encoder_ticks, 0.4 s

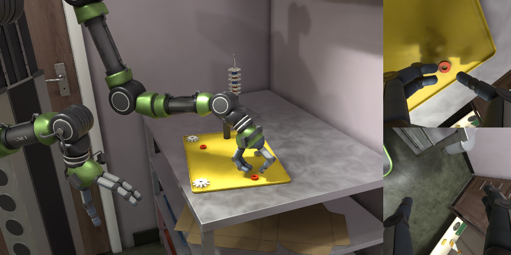R joints 4 -35 141 0 -110 1, 304 -239 904, 57 -5 -82, 82 -7 57, 126, tips 0 -75 146, 12 74 147, -12 74 147. L joints -10 10 86 13 -49 162, 616 104 828, 13 -6 -99, 91 -39 15, 30, tips 0 24 130, 12 -23 131, -12 -23 131. Torso joints 660. Base. Camera 699 -939 1435, -24 89 -39, 97 22 -7
2094,1645,3647,2047,794,2061,126,0,-75,146,12,74,147,-12,74,147,1936,2162,3029,2199,1486,3891,30,0,24,130,12,-23,131,-12,-23,131,660,0,0,2048

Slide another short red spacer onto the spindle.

2094,1645,3647,2047,794,2061,126,0,-75,146,12,74,147,-12,74,147,1938,2163,2985,2210,1527,3876,29,0,24,130,12,-23,131,-12,-22,130,660,0,0,2048
